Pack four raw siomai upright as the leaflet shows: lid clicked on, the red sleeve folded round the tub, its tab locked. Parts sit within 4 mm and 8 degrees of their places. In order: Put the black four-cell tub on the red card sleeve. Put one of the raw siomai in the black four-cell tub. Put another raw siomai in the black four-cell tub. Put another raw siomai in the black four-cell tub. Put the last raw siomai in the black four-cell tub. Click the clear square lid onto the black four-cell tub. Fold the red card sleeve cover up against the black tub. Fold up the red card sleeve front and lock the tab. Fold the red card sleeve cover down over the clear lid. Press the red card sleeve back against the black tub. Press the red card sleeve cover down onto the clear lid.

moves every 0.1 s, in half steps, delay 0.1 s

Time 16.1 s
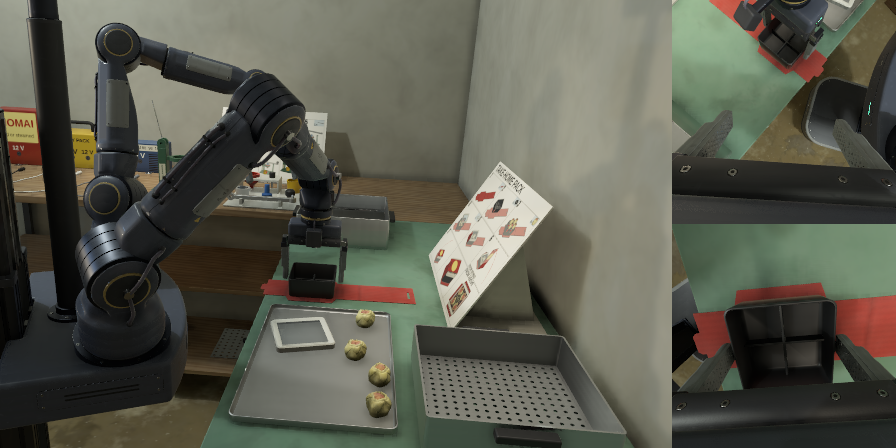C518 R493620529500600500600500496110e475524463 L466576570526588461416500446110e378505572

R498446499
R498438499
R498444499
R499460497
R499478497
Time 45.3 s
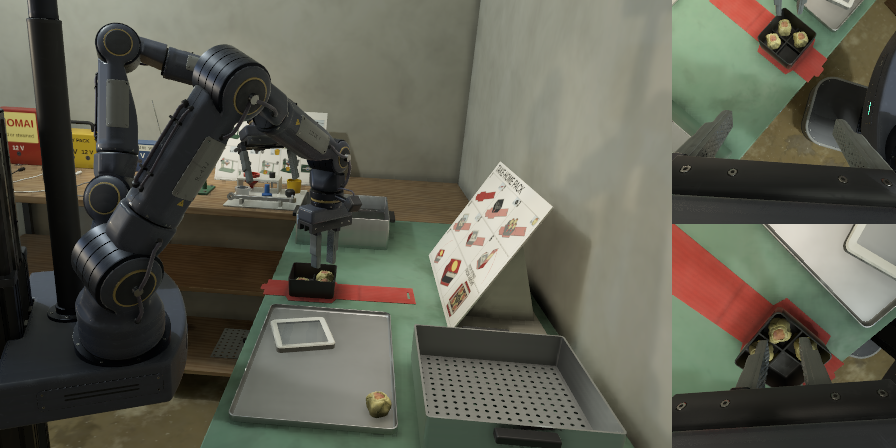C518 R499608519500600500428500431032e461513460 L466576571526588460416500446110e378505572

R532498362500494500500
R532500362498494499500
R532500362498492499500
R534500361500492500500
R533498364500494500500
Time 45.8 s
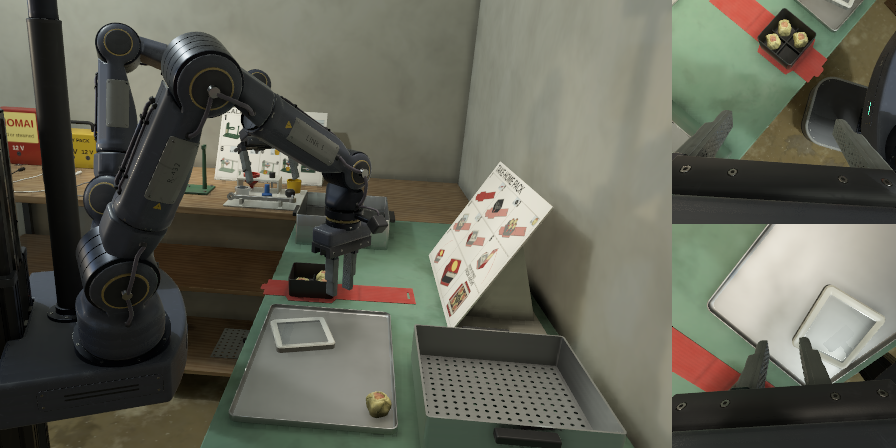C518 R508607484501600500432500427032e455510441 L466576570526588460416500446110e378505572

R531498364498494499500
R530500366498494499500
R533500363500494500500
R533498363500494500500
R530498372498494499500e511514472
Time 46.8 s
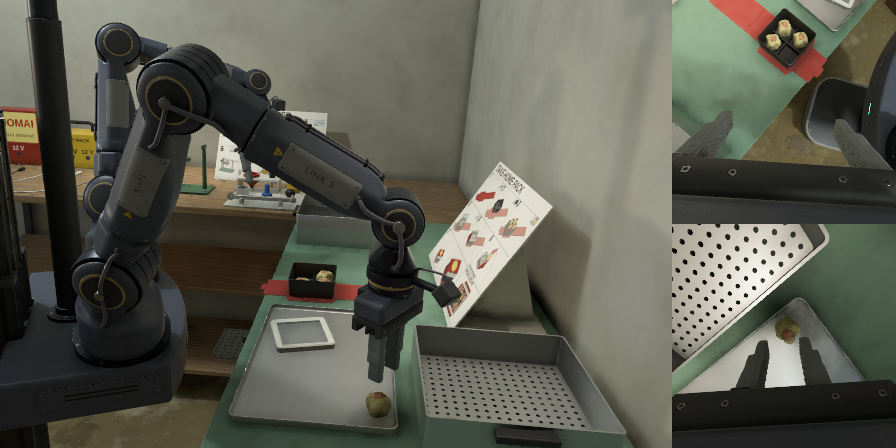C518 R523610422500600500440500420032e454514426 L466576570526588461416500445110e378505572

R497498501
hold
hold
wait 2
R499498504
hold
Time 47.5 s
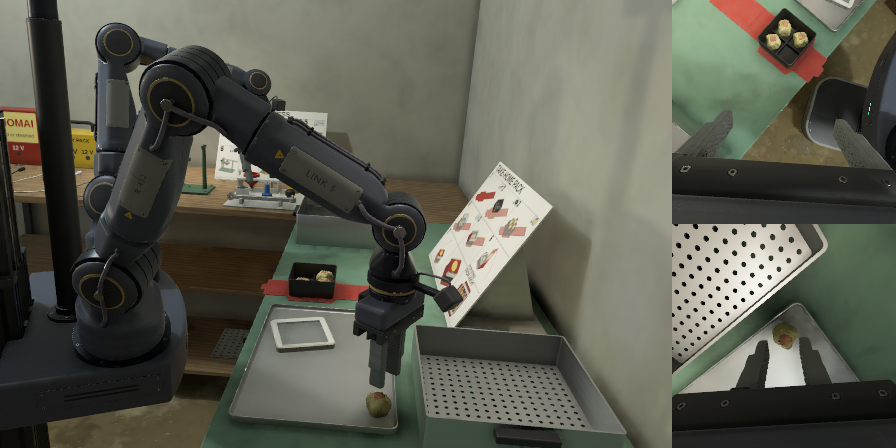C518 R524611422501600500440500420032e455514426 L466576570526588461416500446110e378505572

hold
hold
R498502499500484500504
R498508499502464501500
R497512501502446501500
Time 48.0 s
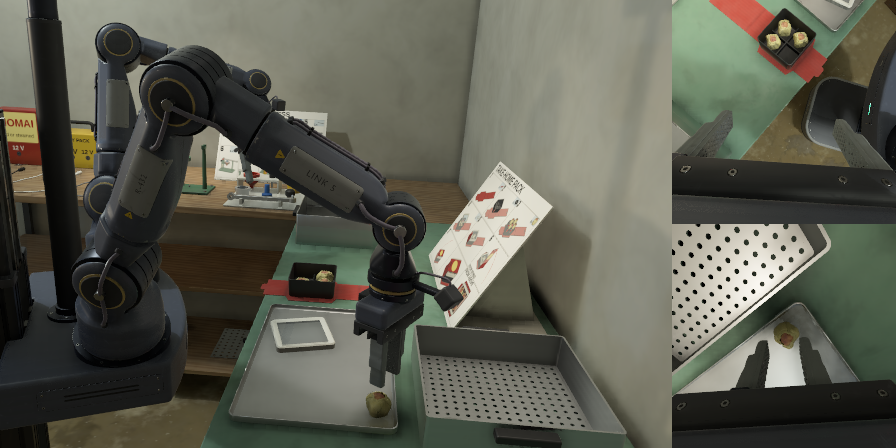C518 R524611422501600500444500417032e455514426 L466576570526588461416500446110e378505572

R497514501500436500500
R497514501500430500500
R497514501500430500500
R497516501500440500500
R497522501500454500500
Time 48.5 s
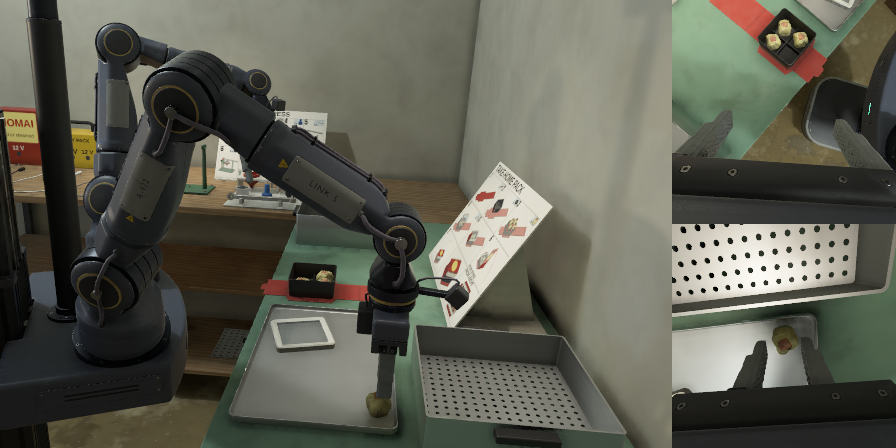C518 R524615422500600500497500400036e456516424 L466576570526588461416500446110e378505572

R497526501500472500500
R497528501
R498518499
hold
hold
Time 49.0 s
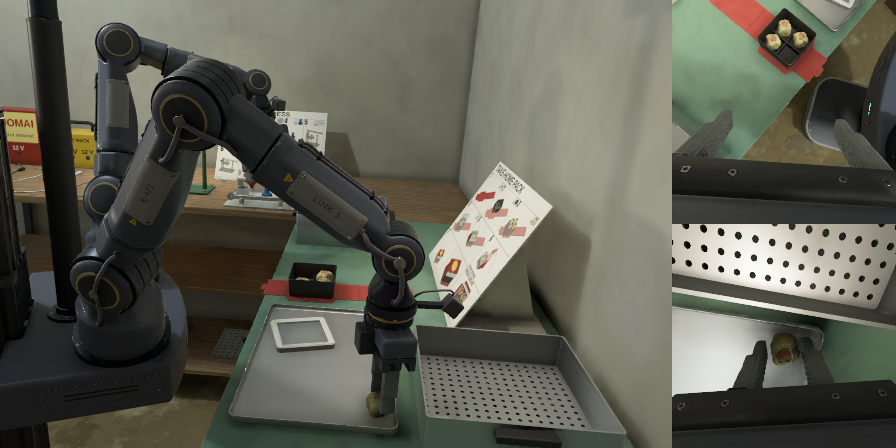C518 R524621422499600500519500402036e459518423 L466576570526588461416500446110e378505572

hold
R497498501500500500497
R497498501500500500496
hold
R499498502500500500497
hold
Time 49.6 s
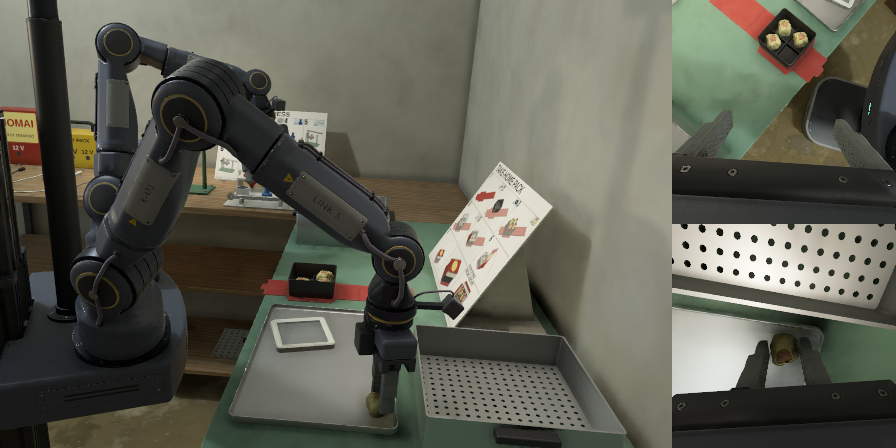C518 R523621422499600500519500402030e459518423 L466576570526588461416500446110e378505572

R498498499500500500497
hold
hold
hold
hold
R497478501
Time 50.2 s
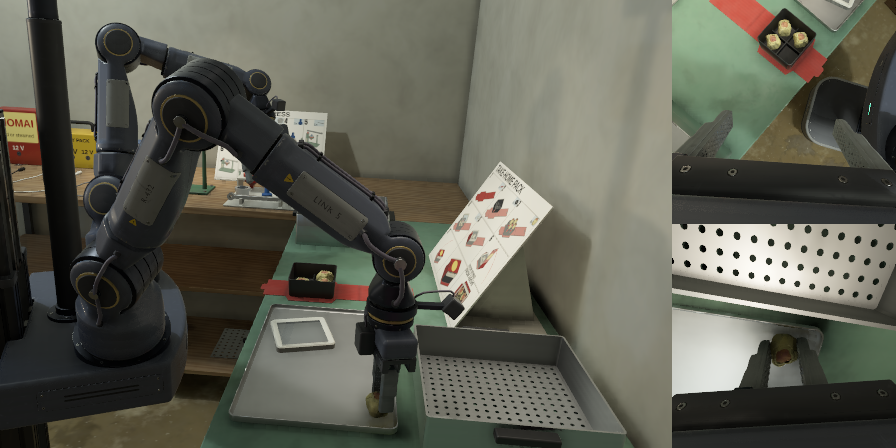C518 R524621422499600500519500402028e459518423 L466576570526588461416500446110e378505572

R497456503
R495430513
R489418532500504500500
R478436566500516500500
R468466601500530500500
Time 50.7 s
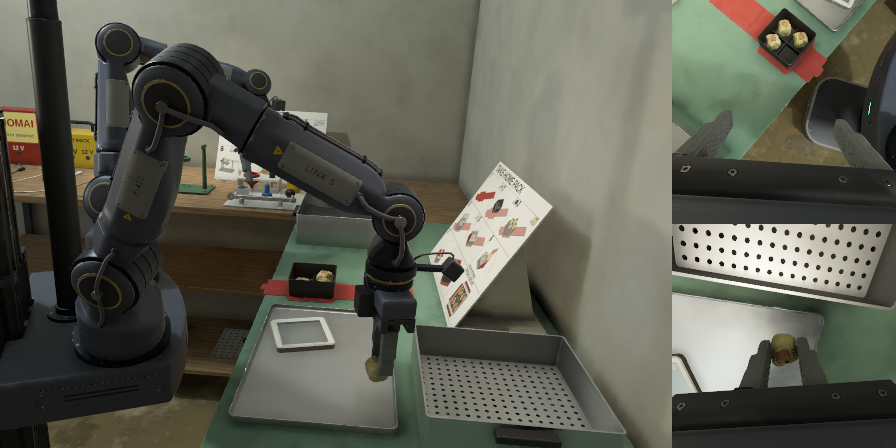C518 R522606427500600500517500401028e453514424 L466576570526588461416500446110e378505572

R459488624500536500500
R459496630500536500500
R459500630500534500500
R460500628500534500500
R457500634502536501500
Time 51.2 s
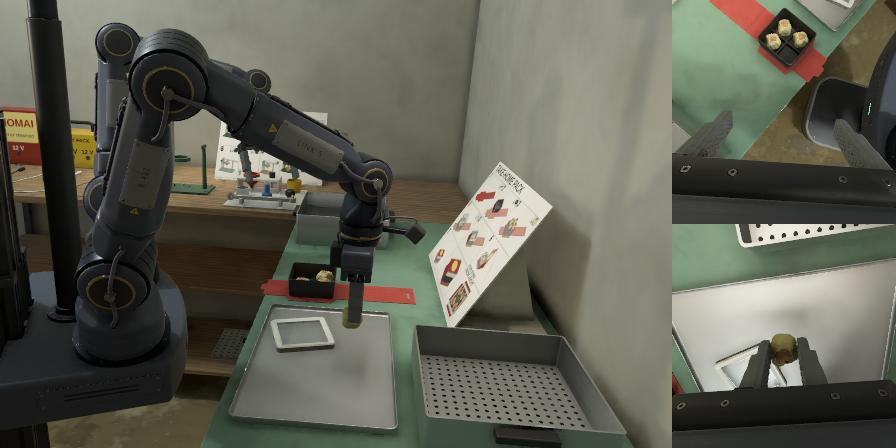C518 R512604459500600500486500401028e449510430 L466576570525588461416500446110e378505572

R458500632502534501500
R458500627500534500500
R458500632501534498500
R459498630503534499500
R460500628502534501500e532510565
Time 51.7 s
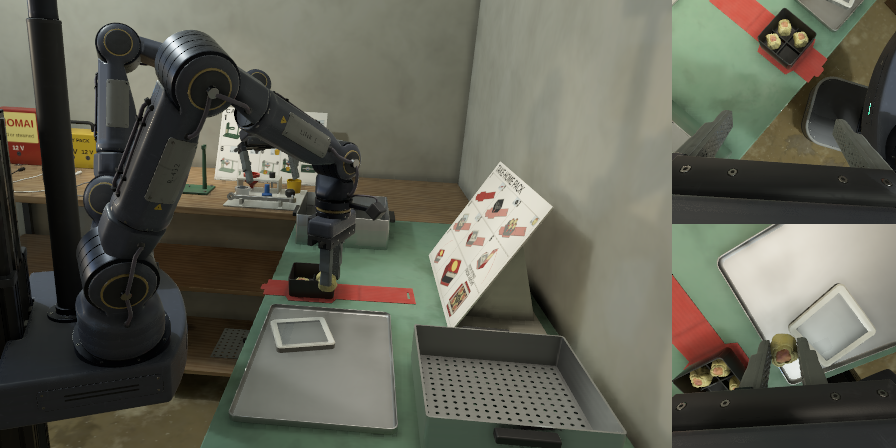C518 R502604494501600500457500410028e454510441 L466576570526588461416500445110e378505572

R458500632502536501500
R460500626500534500500
R461500618501534498500
R467504605503532499500
R477516573503520499500
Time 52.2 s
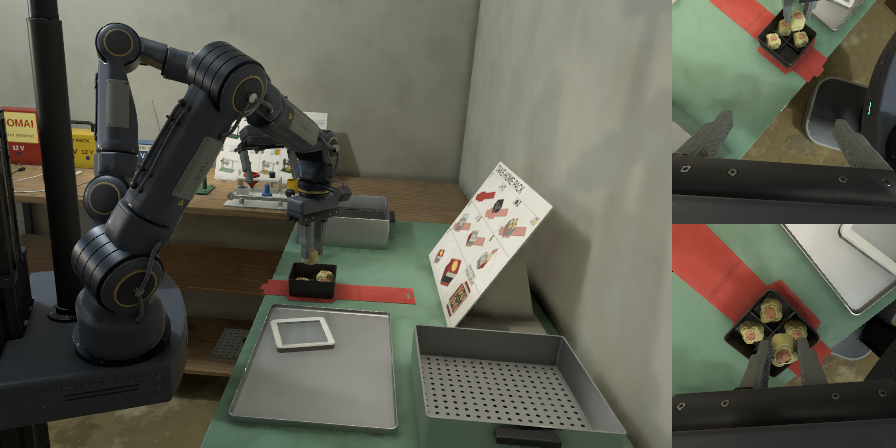C518 R491605528501600499431500428028e460513461 L466576570526588461416500445110e378505572

R489528534
R496522509
hold
hold
hold
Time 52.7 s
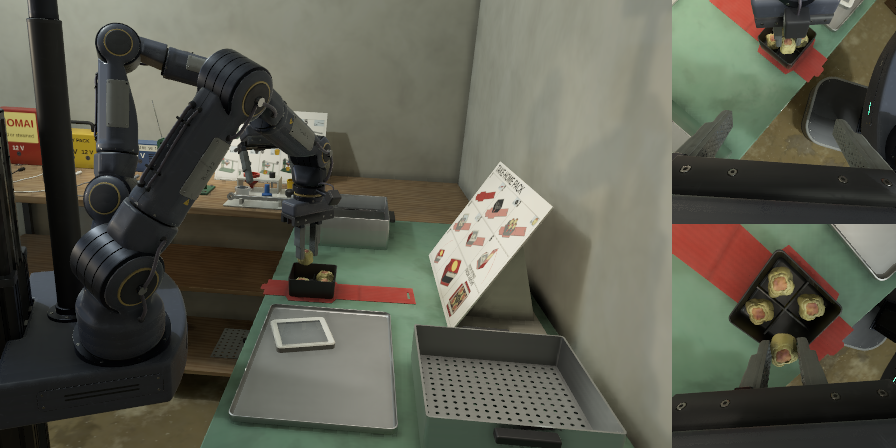C518 R489609535501600500427501432028e461515470 L466576570526588461416500446110e378505572

hold
hold
hold
R500498496
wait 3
R494512498499500502500
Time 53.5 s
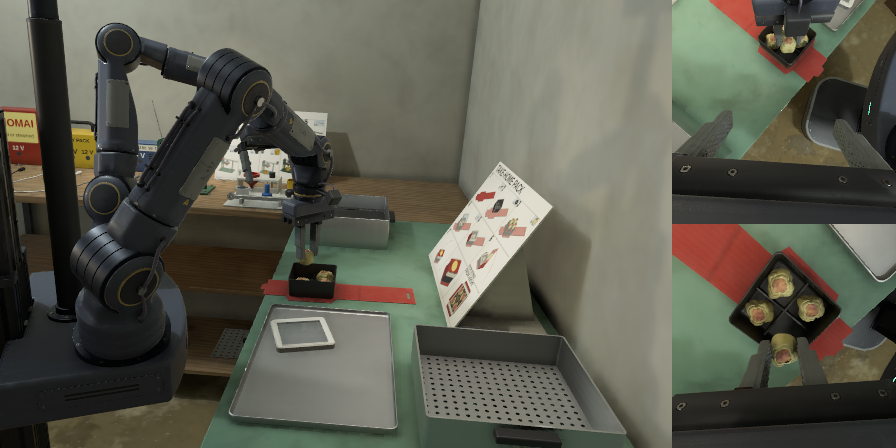C518 R489609535501600500427501432028e461515470 L466576570526588461416500446110e378505572

R493524495
R495532496
R499534497
R499532497
R499528497
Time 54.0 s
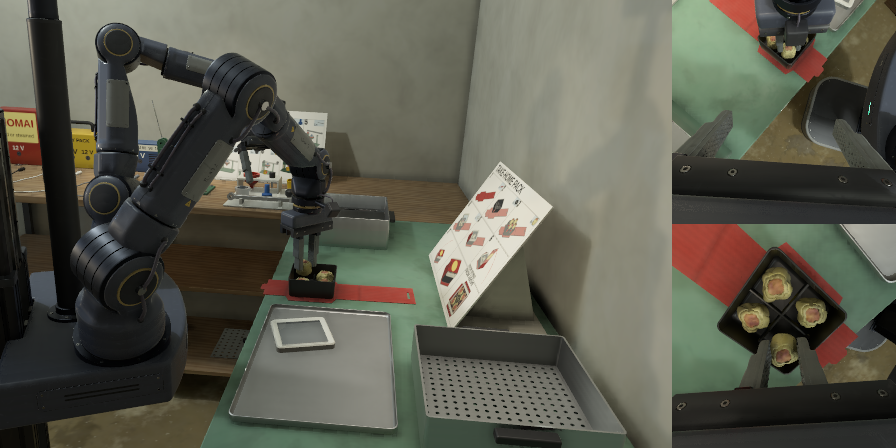C518 R489616534500600500427500432028e463517472 L466576570526588461416500446110e378505572

R498520499
R498514499
R499508497
R499502497
hold
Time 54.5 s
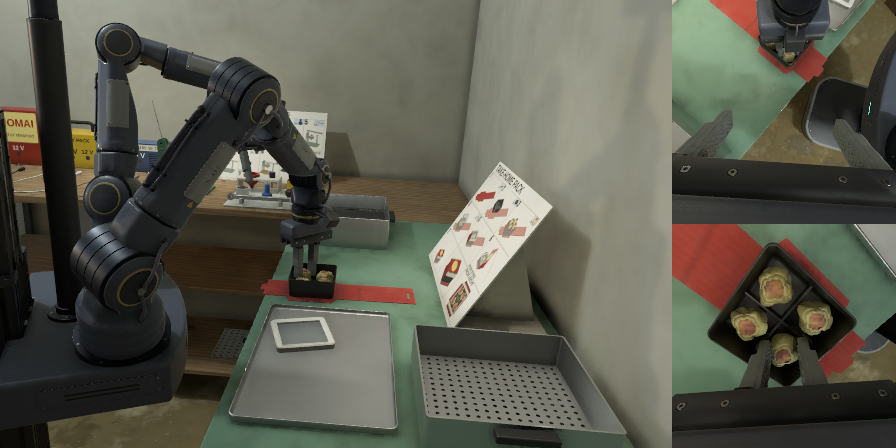C518 R489621534500600500427500432028e464518474 L466576570526588461416500446110e378505572

hold
R499500497500500500505
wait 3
R500498500
hold
R498498499
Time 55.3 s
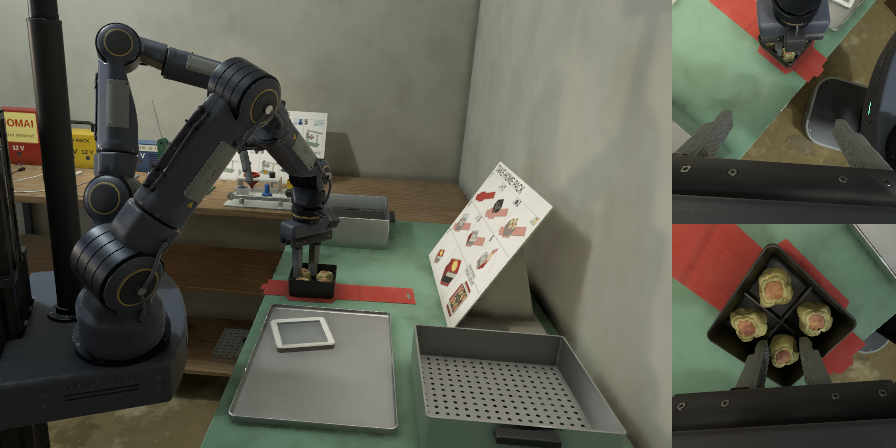C518 R489621534500600500427500432033e464518474 L466576570526588461416500446110e378505572

hold
hold
hold
R499484497
R499466497e498494484
R498450499
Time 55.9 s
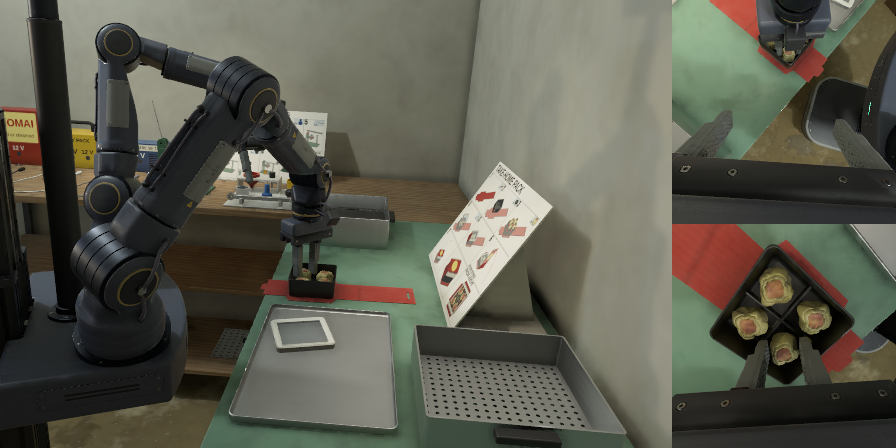C518 R489619534500600500427500432033e464518474 L466576570526588461416500446110e378505572

R501446498500498500500
R509452495500480500500
R517466490500460500500
R525480486500446500500
R527488485500438500500
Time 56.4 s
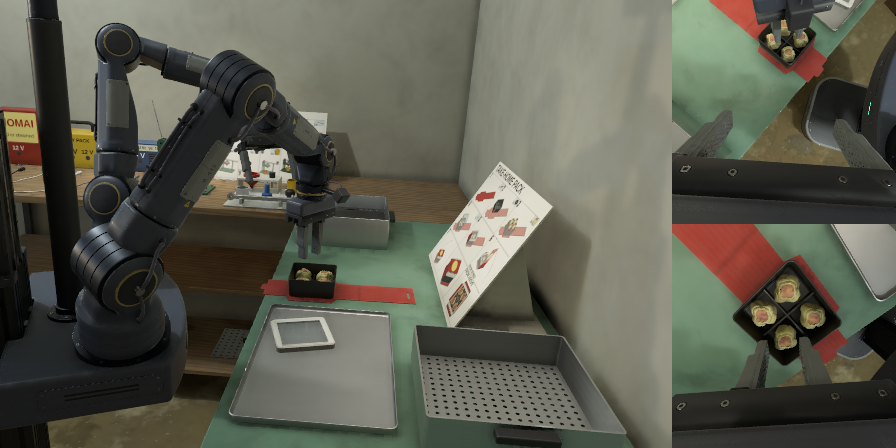C518 R491607533500600500442500419033e463516468 L466576570526588461416500446110e378505572

R530490484500436500500
R530490484500438500500
R522492487500448500500
R517494490500460500500
R509496493500478500500
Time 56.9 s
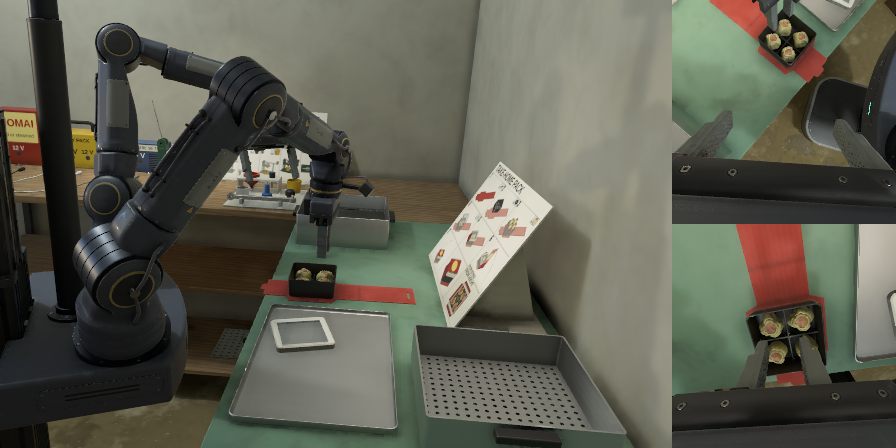C518 R498605530500600500490500400033e467518464 L466576570526588461416500446110e378505572

hold
hold
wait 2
R495498481500498500540
R492500460500494500540
R488500428501490498540
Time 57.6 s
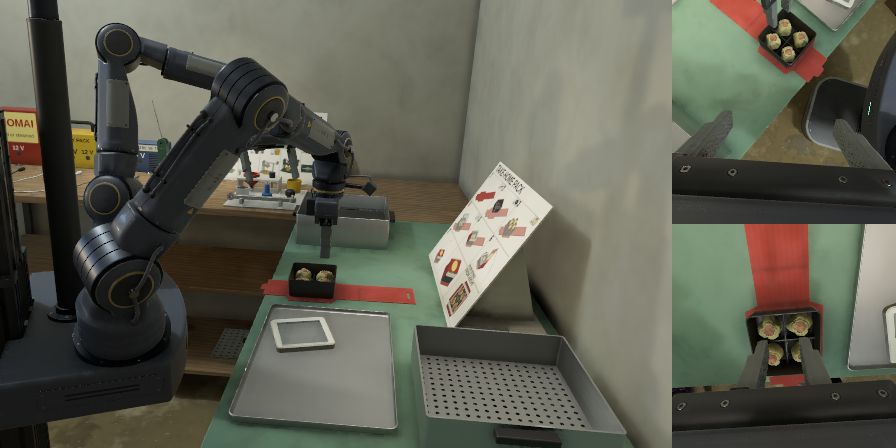C518 R499605528500600500497500400033e468518462 L466576570526588461416500446110e378505572

R483500403501486498540
R480498382500482500540
R480500373500482500540
R478500371500482500540
R478502371500482500536
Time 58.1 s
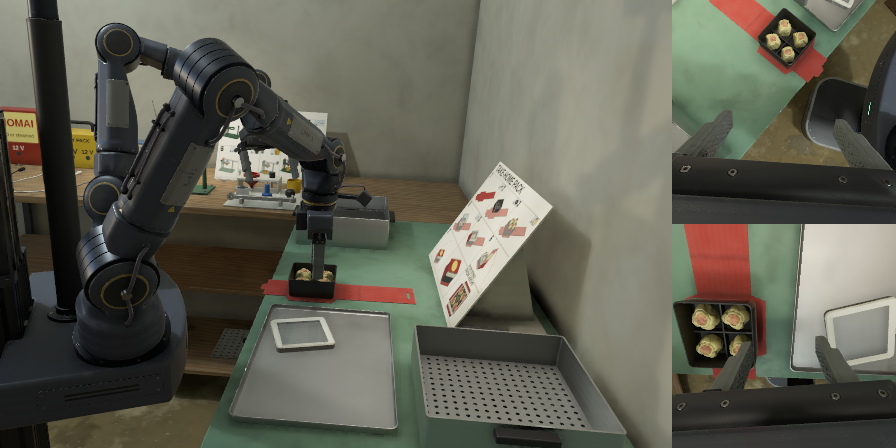C518 R495605503501600500510500400074e458511443 L466576570526588460416500446110e378505572

R482516387499482502500
R484532405497486501500
R490540444498492499500
R494538476
R498524495
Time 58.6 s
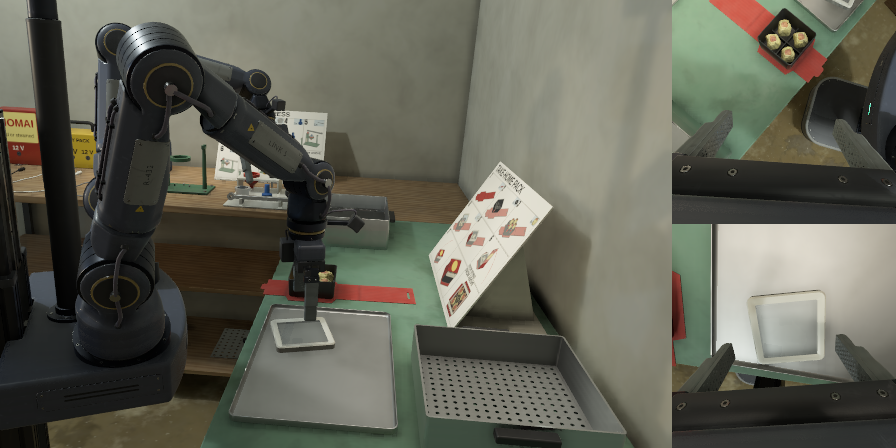C518 R491611477501600501523500403110e445508430 L466576570526588461416500446110e378505572

hold
R497498501500500500500
R498498499
hold
R500502500
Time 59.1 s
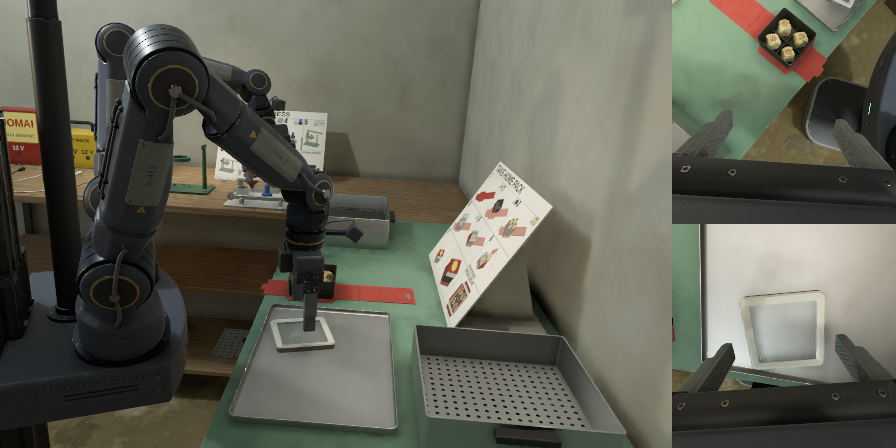C518 R491614476500600500524500403110e447509431 L466576570526588461416500446110e378505572

R498514499
R496528499
R497534497499500502500
R499534497
R498532499e527512502
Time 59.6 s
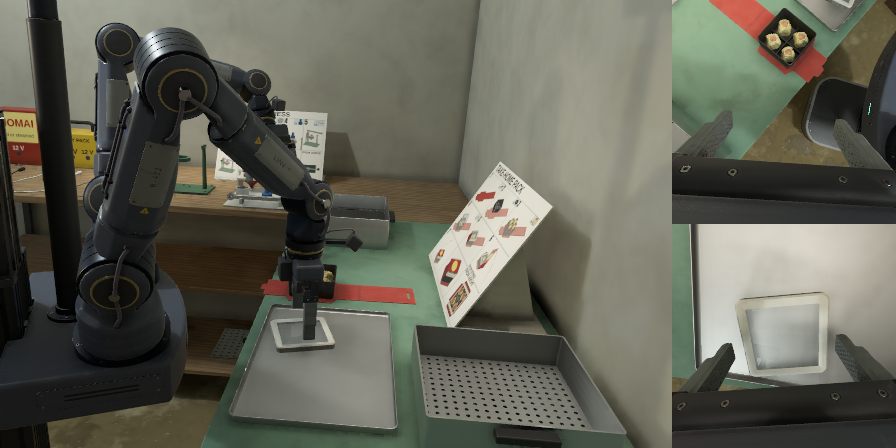C518 R491619476500600500524500403110e450510432 L466576570526588461416500446110e378505572

R496524499
R498512499
hold
R498500499
hold
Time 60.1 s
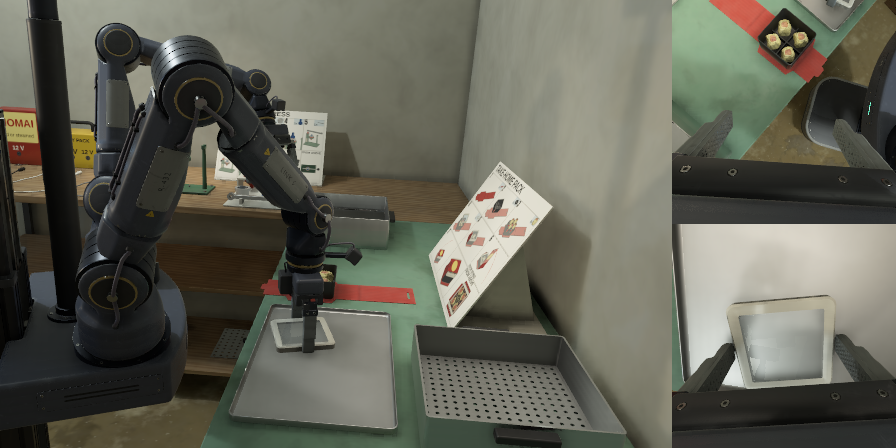C518 R491625476500600500524500403110e454512433 L466576570526588461416500446110e378506572

R498498499500500500493
hold
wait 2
R498500499500500500493
hold
hold
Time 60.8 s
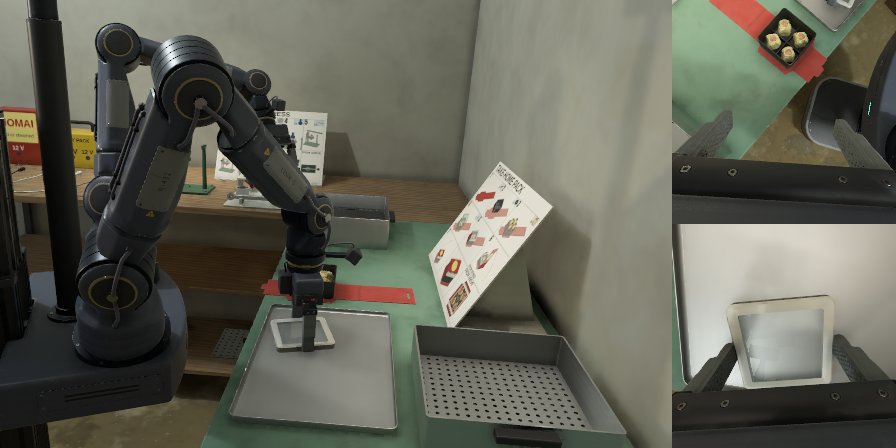C518 R491625476499600500524500403104e454512433 L466576570526588461416500446110e378506572

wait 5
R498480499
R499458504
R499430523501504498500
R499422551501506498500
R502442593503512497500
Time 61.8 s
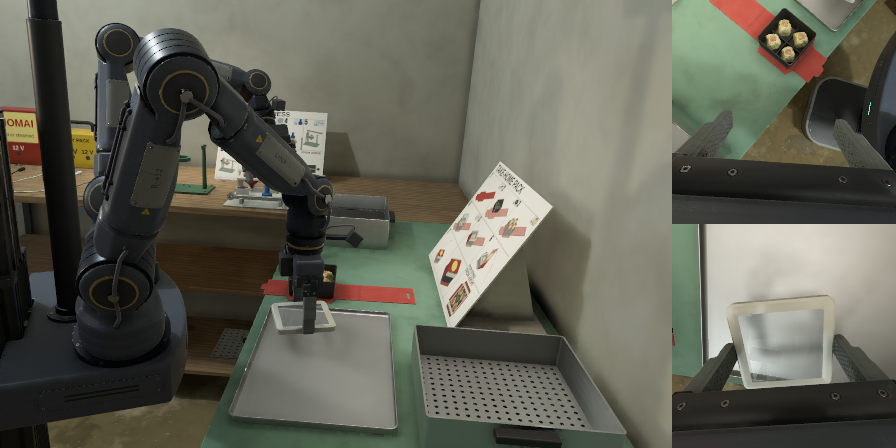C518 R491614479500600500522500402104e450510432 L466576570526588461416500446110e378506572

R504474624506520496500
R504492641506522496500
R502496641507522494500
R502498634507520494500
R501498621507518494500
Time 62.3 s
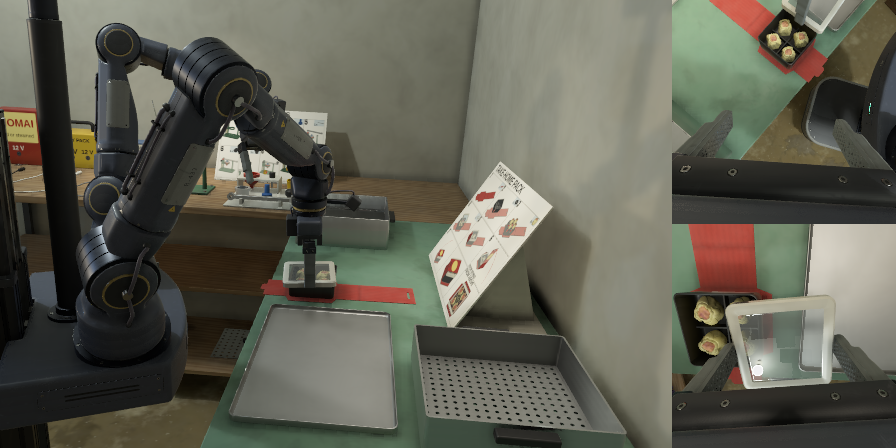C518 R492609512504600503505503400104e459512446 L466576570526588461416500445110e378506572

R501510589506514496500
R500518548
R501516518503502499500
hold
hold
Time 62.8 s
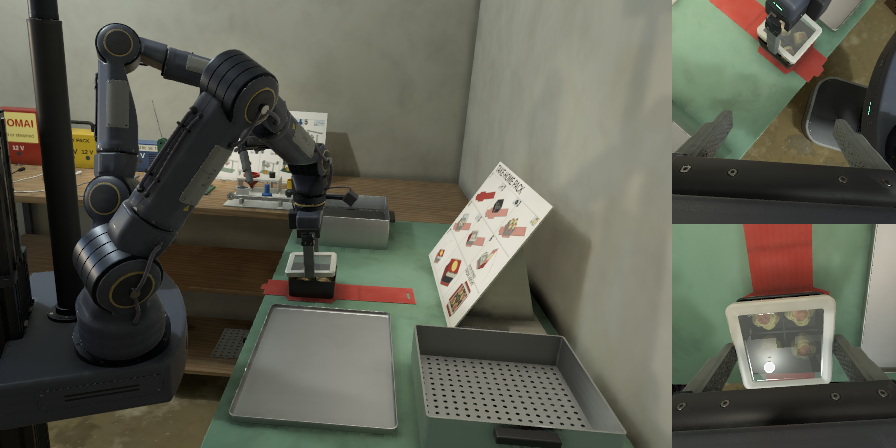C518 R492612529507600506497506400104e465516460 L466576570526588461416500446110e378506572

hold
hold
R499508497
R499516497499500502500
R503512499
R506504502
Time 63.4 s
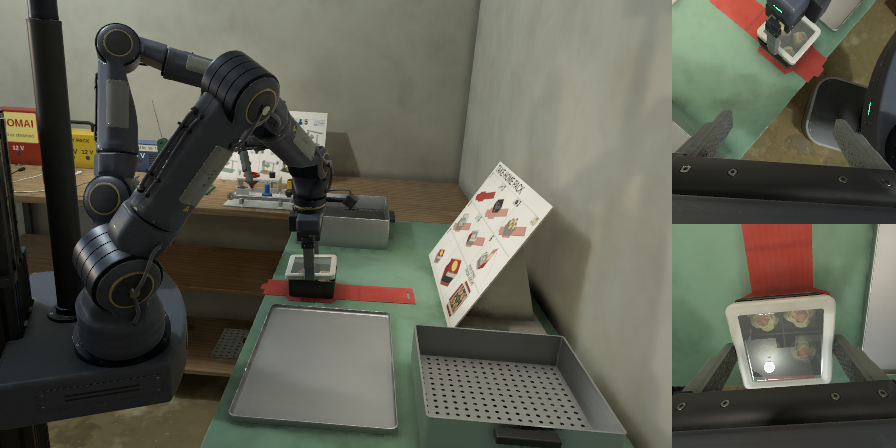C518 R492613529506600506497506400104e465516461 L466576570526588461416500446110e378506572

R505502504497500503500
R501504503493500506500
R500506500493500506500
R498506499493500506500
R499510497496500505500
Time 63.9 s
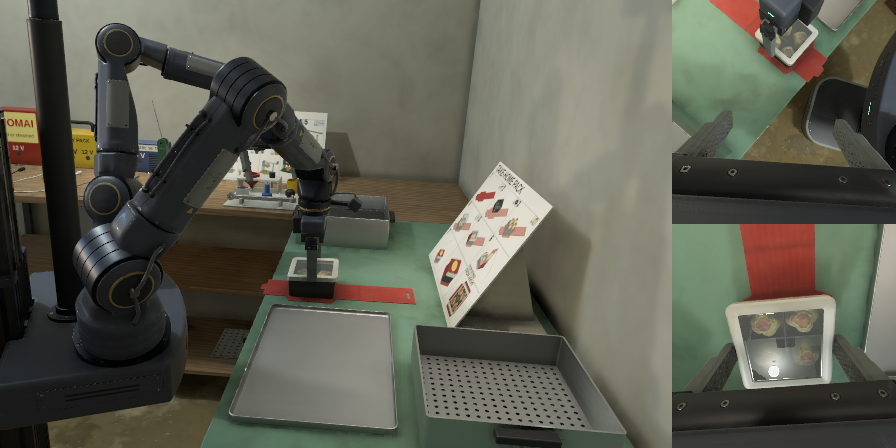C518 R494615529503600502496502400104e468518464 L466576570526588461416500445110e378506572

R500510500499500504500
R499512497e512510503
R499514497e512508503
R499514497e507506503
R499514497
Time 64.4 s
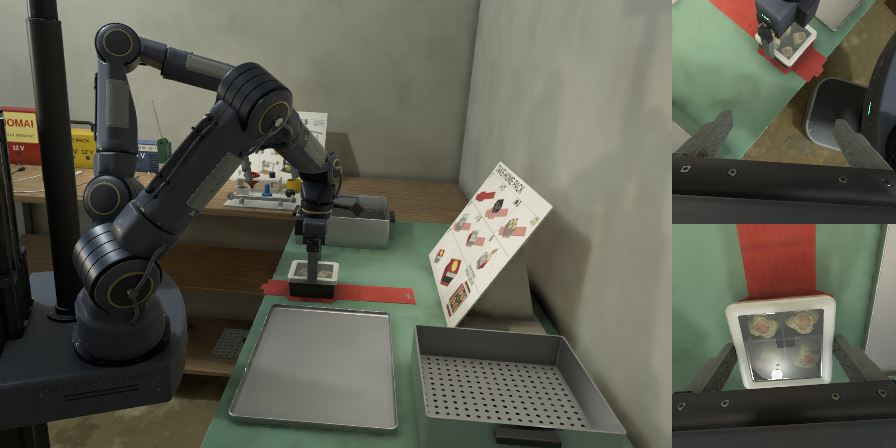C518 R494616530500600500496500400104e470520465 L466576570526588461416500446110e378505572

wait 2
R499506497
R499502497
R499496497
R499490497
hold
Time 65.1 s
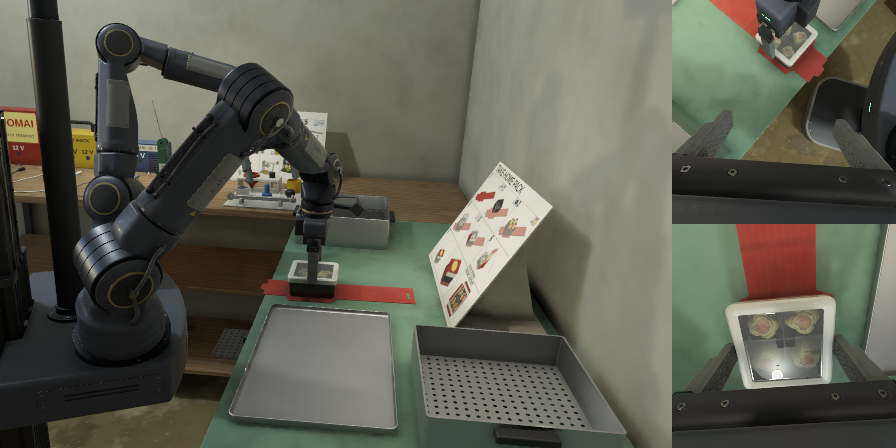C518 R494616529500600500496500400104e470520465 L466576570526588461416500445110e378505572

hold
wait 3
R497502497
R498504495
R500504496
hold
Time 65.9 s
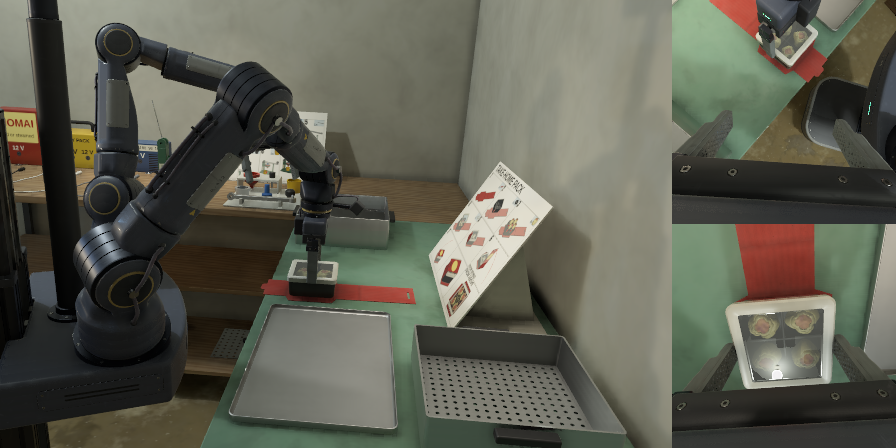C518 R494616529500600500496500400104e470520465 L466576570526588461416500446110e378505572

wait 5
R499496497
hold
hold
hold
R498498499498500499510
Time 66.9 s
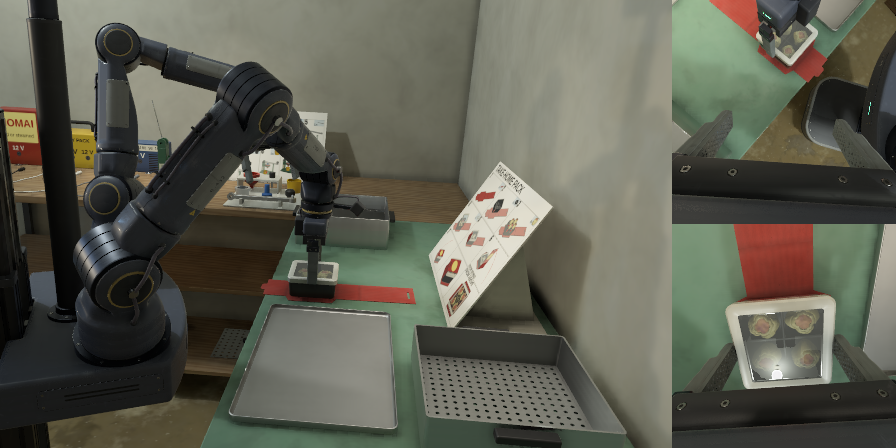C518 R494616529500600500496500400104e470520464 L466576570526588461416500446110e378505572

hold
hold
hold
hold
hold
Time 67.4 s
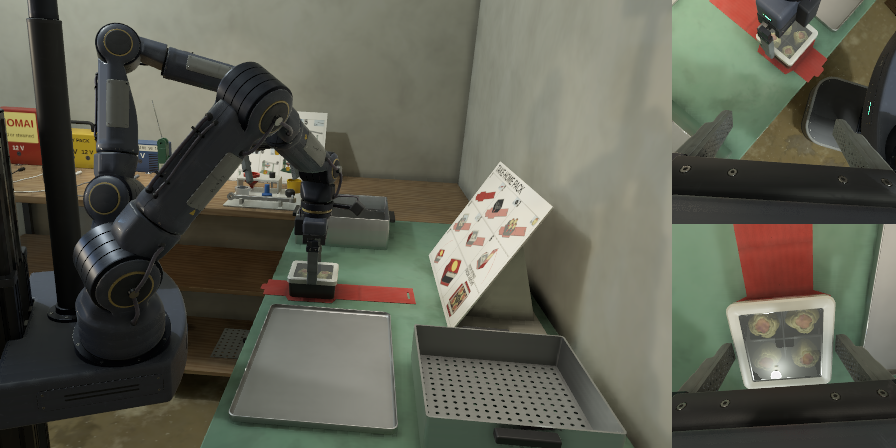C518 R494616529500600499496499400110e470520465 L466576570526588461416500446110e378505572

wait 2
R499486497
R499470497503500499500
R496450499
R496438499
R498444499
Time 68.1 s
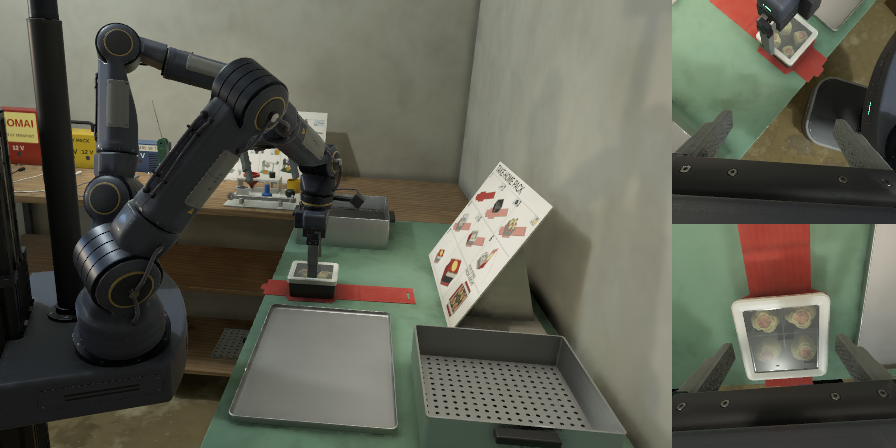C518 R494611529500600500496500400110e468518463 L466576570526588461416500446110e378505572

R499462497500498500500
R498478499
R498492499
hold
hold
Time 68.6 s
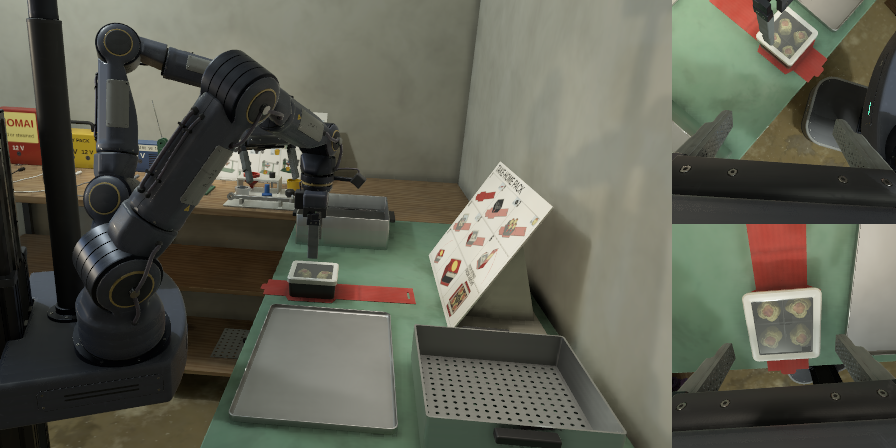C518 R493602529500600500497500400110e465516461 L466576570526588461416500446110e378505572

hold
R512498496500490500460 L498498499500500500460
R529498497499478497460 L498498499500500500460
R551498497497460497460 L499500497500500500460
R566498496495446496460
R578496494493438495460 L499506487503494503500
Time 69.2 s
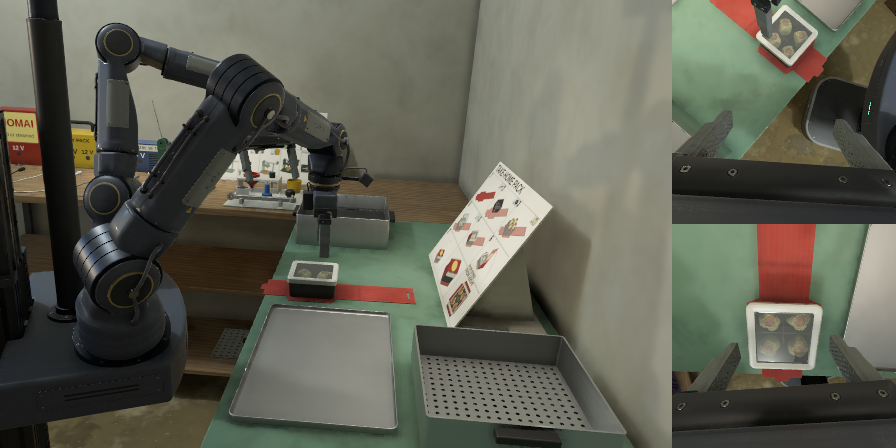C518 R499601529502600499513499401090e468518461 L466576570526588460416500445110e378505572

R582496494494434493460 L497516475504484506460
R582496494494434493460e538536507 L494530455508470512460
R582496494494436493460e538538507 L492542439510460519470
R583496497494436493468 L491552425513452522500
R585496497494434493500 L490560418516446526500
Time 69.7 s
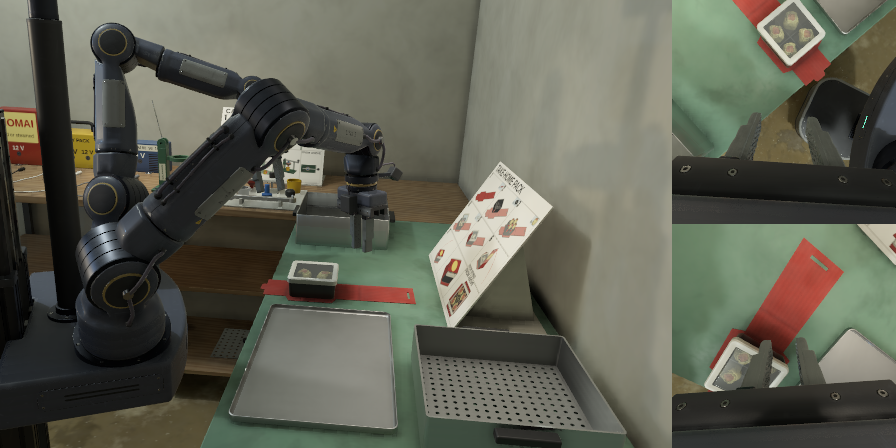C518 R521601528507600496565492424018e477526464 L466582562524592470428496430041e376505572

R582496494494434493500 L488560416515442527500
R578498494495434491500 L489560414515442527500
R566502496495434491500 L489558420516442526500e575490442
R554510500494438493500 L488556428514446525500
R550528498495456496500 L491558441510456519500
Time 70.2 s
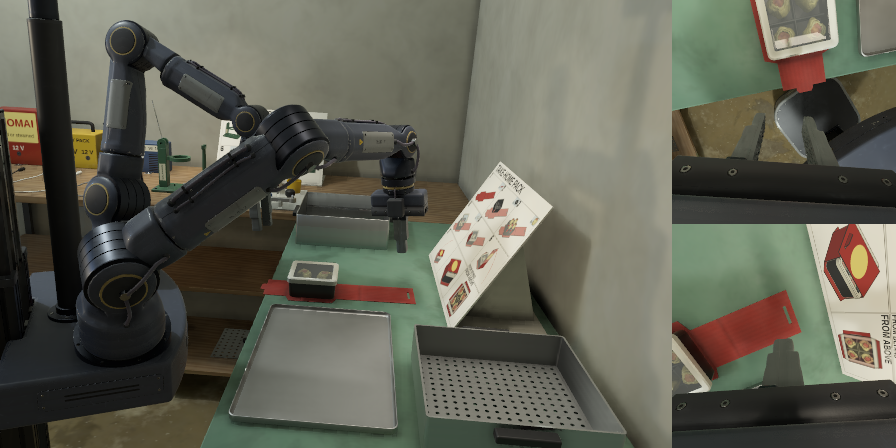C518 R542601527515599498596485475000e485536466 L463598541510599493472496404040e390503564

R546550499499478497500 L494562455506470513500
R533566498501492498500 L499566471503484508500
R518570499501498498500 L501566486
R506560500 L502556494
R504544501 L503542499
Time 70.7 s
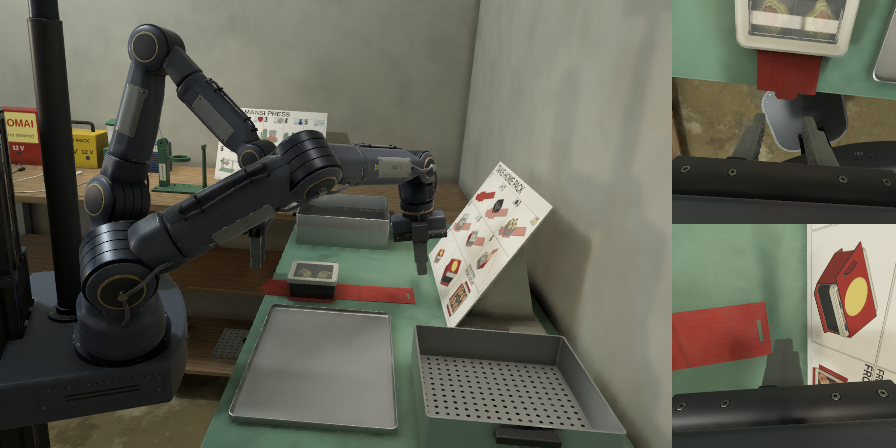C518 R552614527517599500599483496000e491545469 L463615530500600501496501400040e407505550

R500522500 L500522500
R498508499
hold
hold
hold
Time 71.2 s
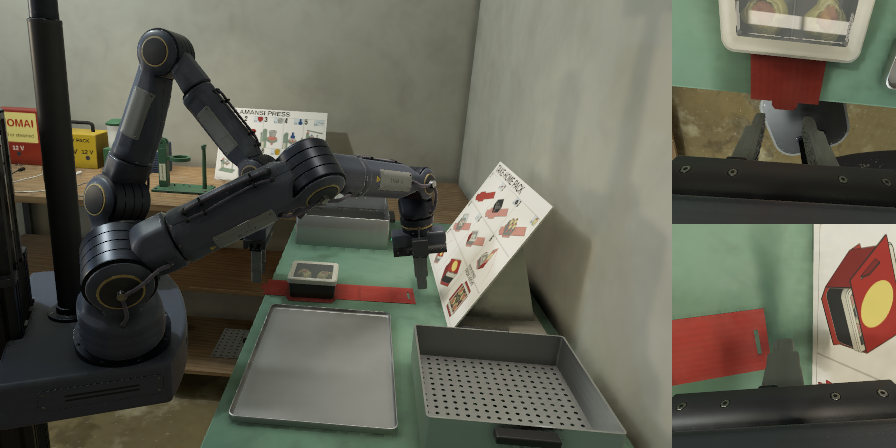C518 R553621527517599500598483496000e492548469 L463621530500600500496500400040e411506549

hold
hold
R497498501 L499500502
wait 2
L498498499
hold
R496506499 L501506498
R496522500 L503522497499498502500
R496530500498498499500e509518499 L503530497499498504500
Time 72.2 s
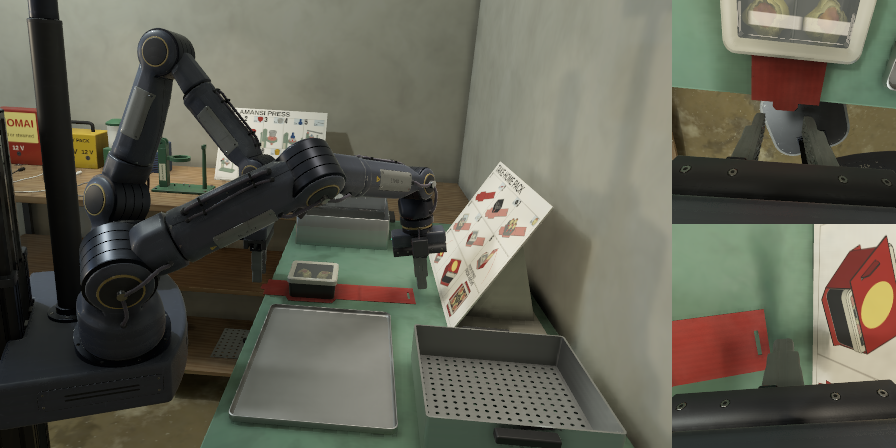C518 R553621527517598500598483496000e492548469 L464621530500600500496500400040e412506548

R496524499 L501526498
R496512499500500500500 L498514499
hold
hold
hold
